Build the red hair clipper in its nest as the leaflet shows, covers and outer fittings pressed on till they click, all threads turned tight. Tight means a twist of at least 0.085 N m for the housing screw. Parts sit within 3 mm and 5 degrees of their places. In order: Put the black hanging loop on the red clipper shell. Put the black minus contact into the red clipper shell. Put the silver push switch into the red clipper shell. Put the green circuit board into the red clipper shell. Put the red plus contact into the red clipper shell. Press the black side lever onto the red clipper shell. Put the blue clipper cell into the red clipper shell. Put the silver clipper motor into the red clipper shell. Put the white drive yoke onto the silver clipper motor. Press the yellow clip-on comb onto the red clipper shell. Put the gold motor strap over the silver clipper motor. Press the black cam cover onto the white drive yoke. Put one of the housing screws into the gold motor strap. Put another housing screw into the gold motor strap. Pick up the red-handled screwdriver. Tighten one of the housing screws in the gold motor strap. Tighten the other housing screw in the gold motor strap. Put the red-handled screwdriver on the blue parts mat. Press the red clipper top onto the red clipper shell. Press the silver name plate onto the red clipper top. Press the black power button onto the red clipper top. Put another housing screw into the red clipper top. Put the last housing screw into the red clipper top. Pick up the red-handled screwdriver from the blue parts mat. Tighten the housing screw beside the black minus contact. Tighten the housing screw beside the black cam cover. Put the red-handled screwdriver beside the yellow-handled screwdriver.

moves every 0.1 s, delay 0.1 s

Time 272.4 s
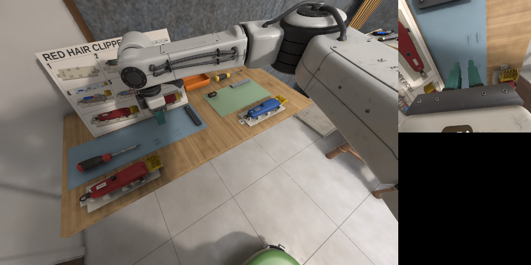C554 R467596335500600500550500413020e550528323 E472554

R534499548
R533501547
R528507541e511503500
R522515531
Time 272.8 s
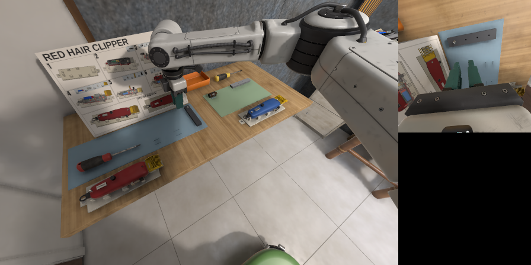C554 R481597355500600499550500413020e560528323 E472554

R513520518
R506522507
R501514501
hold
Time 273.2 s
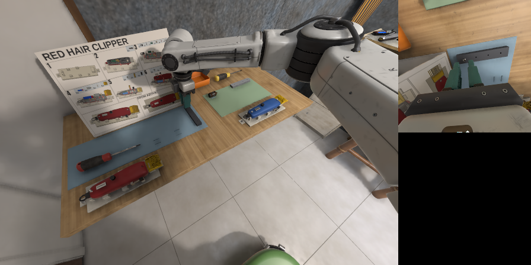C554 R486605362500600499550500413020e561532323 E472554

hold
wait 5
R499503499
R499506498500501500500
R499507499
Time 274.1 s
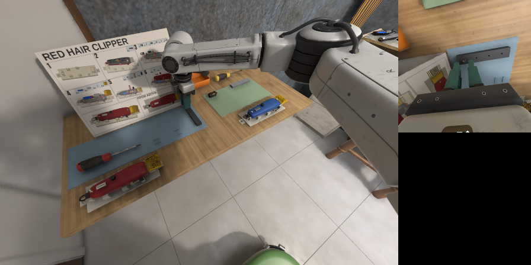C554 R486606362500600500550500413020e561533323 E472554

R500506500
R500504500
R500502500
R500501500
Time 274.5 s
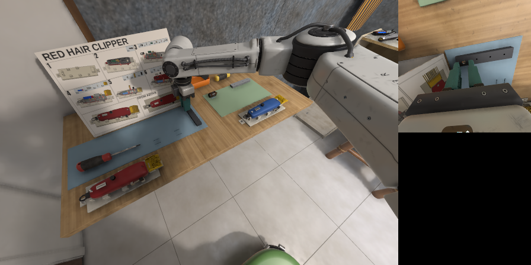C554 R485609362500600500549500413020e561535323 E472554

R500500500500500500480
hold
hold
hold
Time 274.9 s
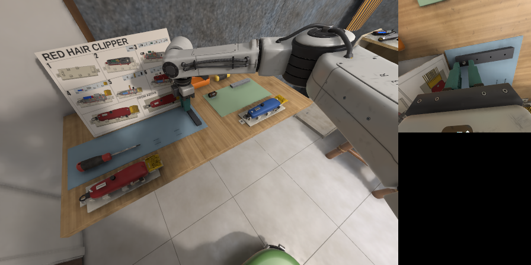C554 R485609362500600500549500413020e561535323 E472554

hold
hold
hold
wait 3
R500488500
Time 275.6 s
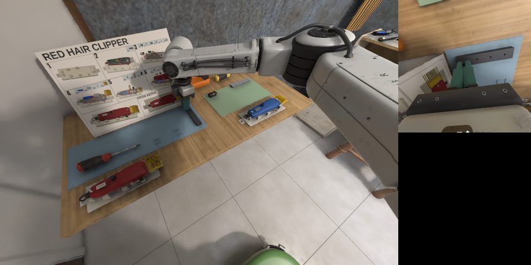C554 R485609362500600500549500413006e561535323 E472554

R500475498e502482501
R497466492
R493467483
R486477468
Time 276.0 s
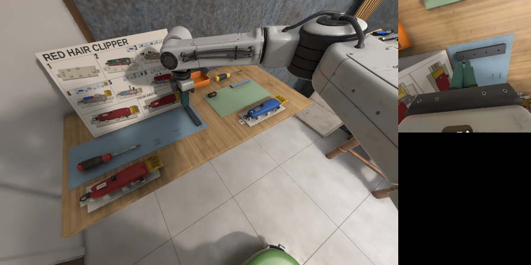C554 R485601360500600500549500413006e562530323 E472554

R480489454
R476496447e492494500
R476499446
R476500445
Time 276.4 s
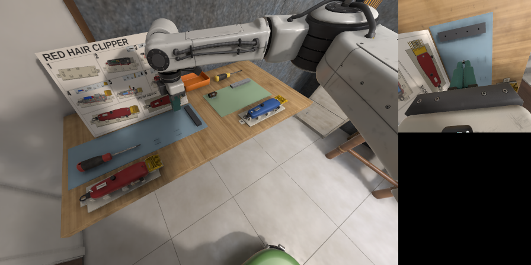C554 R477594343500600500549500413006e561525323 E472554

R476499446
R476500446e476499500
R476500446e473497498
R476500445
